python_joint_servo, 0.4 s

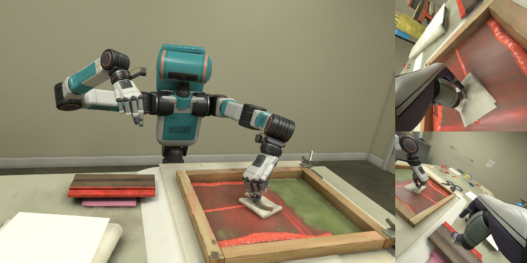R joints 119 64 -70 105 87 -76 37, 580 -241 207, 17 21 -96, 96 17 21, 21, tips 15 20 122, 15 75 123, 6 36 87, -9 31 78, -18 33 70. L joints 109 10 -78 27 96 -78 -59, 775 108 35, 14 24 -96, -32 93 19, 0, tips 15 -46 120, 16 -60 122, 7 -33 71, -8 -28 64, -17 -31 56. Torso joints 210. Camera 1465 -304 504, -90 26 -34, 24 96 10
right.servo_j([2.077, 1.113, -1.222, 1.836, 1.525, -1.322, 0.647])
right.gripper.move(0.021)
right.move_thumb(0.015, 0.020, 0.122)
right.move_index(0.015, 0.075, 0.123)
right.move_middle(0.006, 0.036, 0.087)
right.move_ring(-0.009, 0.031, 0.078)
right.move_little(-0.018, 0.033, 0.070)
left.servo_j([1.901, 0.171, -1.357, 0.471, 1.684, -1.364, -1.028])
left.gripper.move(0.000)
left.move_thumb(0.015, -0.046, 0.120)
left.move_index(0.016, -0.060, 0.122)
left.move_middle(0.007, -0.033, 0.071)
left.move_ring(-0.008, -0.028, 0.064)
left.move_little(-0.017, -0.031, 0.056)
torso.move(0.210)

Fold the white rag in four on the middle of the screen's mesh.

right.servo_j([2.077, 1.111, -1.221, 1.834, 1.525, -1.322, 0.646])
right.move_index(0.015, 0.076, 0.123)
right.move_little(-0.018, 0.033, 0.071)
left.servo_j([1.896, 0.170, -1.356, 0.472, 1.681, -1.358, -1.027])
left.move_thumb(0.017, -0.059, 0.114)
left.move_index(0.019, -0.044, 0.117)
left.move_middle(0.007, -0.033, 0.070)
left.move_ring(-0.008, -0.028, 0.062)
left.move_little(-0.016, -0.031, 0.057)
